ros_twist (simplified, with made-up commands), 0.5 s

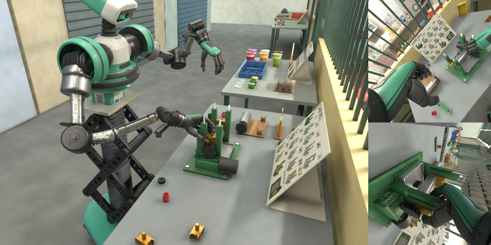R 507 -79 132, 84 -3 -54, -2 100 -9, 44, tips 15 17 125, 21 77 125, 4 76 126, -12 75 122, -27 78 109. L 422 221 335, 0 -1 -100, -94 34 -1, 62, tips 15 -8 124, 21 -86 126, 4 -85 126, -12 -86 122, -28 -90 109. Base. Camera 777 -1057 706, -32 84 -44, 93 36 -1

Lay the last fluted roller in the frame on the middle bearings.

right_twist: {linear: {x: -0.105, y: -0.001, z: 0.048}, angular: {x: 0.00, y: 0.01, z: -0.01}}
right_gripper: {position: 0.042}
right_thumb: {thumb_x: 0.000, thumb_y: 0.000, thumb_z: 0.000}
right_index: {index_x: 0.000, index_y: -0.003, index_z: 0.000}
right_middle: {middle_x: 0.000, middle_y: 0.000, middle_z: 0.000}
right_ring: {ring_x: 0.000, ring_y: 0.000, ring_z: 0.000}
right_little: {little_x: 0.000, little_y: 0.000, little_z: 0.000}
left_twist: {linear: {x: 0.089, y: 0.059, z: -0.122}, angular: {x: 0.00, y: 0.00, z: 0.19}}
left_gripper: {position: 0.064}
left_thumb: {thumb_x: 0.000, thumb_y: 0.003, thumb_z: 0.000}
left_index: {index_x: 0.000, index_y: 0.000, index_z: 0.000}
left_middle: {middle_x: 0.000, middle_y: 0.000, middle_z: 0.000}
left_ring: {ring_x: 0.000, ring_y: -0.002, ring_z: 0.000}
left_little: {little_x: 0.000, little_y: 0.000, little_z: 0.000}
cmd_vel: {linear: {x: 0.000, y: 0.000}, angular: {z: 0.000}}
